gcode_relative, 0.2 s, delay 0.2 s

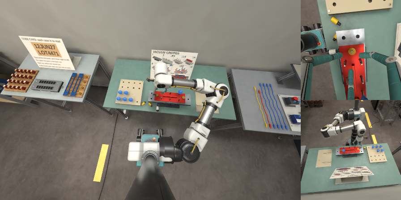R 473 -65 181, 1 -1 -100, 76 -65 1, 49, tips 0 -31 200, 27 16 199, -27 16 199. Base. Camera 101 -7 956, 36 1 -93, 1 -100 0

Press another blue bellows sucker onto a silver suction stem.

G91 G1 X-4.0 Y44.8 Z-9.0 A0.1 B0.2 C-1.1 S49.5
